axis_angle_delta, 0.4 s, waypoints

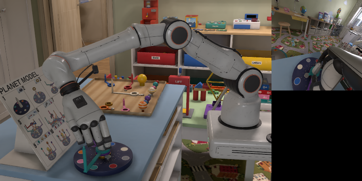R 542 359 61, -21 -15 -97, -60 80 0, 31, tips 23 30 158, 23 103 159, 9 62 105, -14 57 93, -30 56 84. Base. Camera 268 1311 590, 16 -93 -33, -99 -16 -2

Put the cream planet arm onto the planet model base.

position: 0.0 -2.4 7.1; rotation: -0.08 0.04 -1.00 1.7; gripper: 3.1; thumb: 0.0 0.0 0.0; index: -0.1 0.0 0.0; middle: 0.0 0.0 0.0; ring: 0.0 0.0 0.0; little: 0.0 0.0 0.0
